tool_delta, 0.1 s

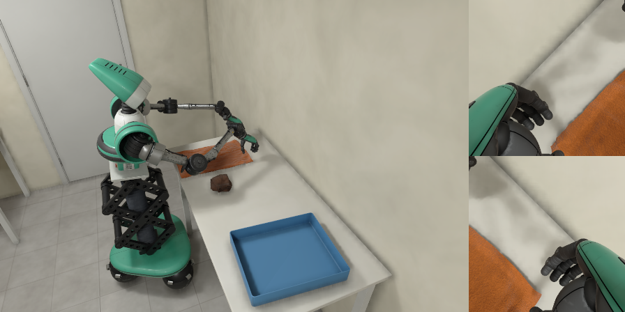R 52 1045 1562, -4 100 -2, 86 4 51, 43, tips 15 18 124, 21 76 125, 4 76 125, -13 76 122, -28 78 110. L -19 1045 1759, -5 100 -1, -98 -5 -19, 42, tips 15 -18 124, 21 -75 125, 4 -76 125, -13 -76 122, -28 -78 109. Base. Camera 1123, -2 57 82, 100 3 0

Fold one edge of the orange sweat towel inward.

R500503505500500500499t500500500l500500500 L499499505500500500501t500500500l500500500 B500500500
